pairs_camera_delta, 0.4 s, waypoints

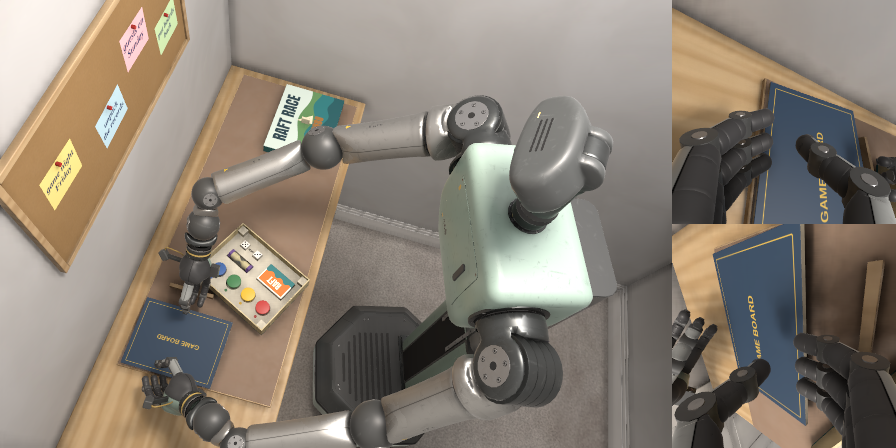R -371 200 1337, -26 86 44, 11 -42 90, 21, tips 0 -21 145, 23 17 146, 0 18 146, -23 18 146. L -426 357 1261, -71 -25 66, 29 -96 -6, 20, tips 0 20 145, 23 -18 147, 0 -17 147, -23 -17 147. Base. Camera 1408, 14 -44 -89

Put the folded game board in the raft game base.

R: position x=-5 y=+10 z=+17 rotation rx=+0.1 ry=+0.0 rz=+0.1 grip=-1 thumb thumb_x=+0 thumb_y=+2 thumb_z=+0 index index_x=+0 index_y=+1 index_z=+0 middle middle_x=+0 middle_y=+1 middle_z=+0 ring ring_x=+0 ring_y=+1 ring_z=+0 | L: position x=-3 y=+9 z=+18 rotation rx=-0.5 ry=-0.4 rz=-0.2 grip=-1 thumb thumb_x=+0 thumb_y=+0 thumb_z=+0 index index_x=+0 index_y=+0 index_z=+0 middle middle_x=+0 middle_y=-1 middle_z=+0 ring ring_x=+0 ring_y=-1 ring_z=+0 | base forward=+0 left=+0 turn_left=+0.0
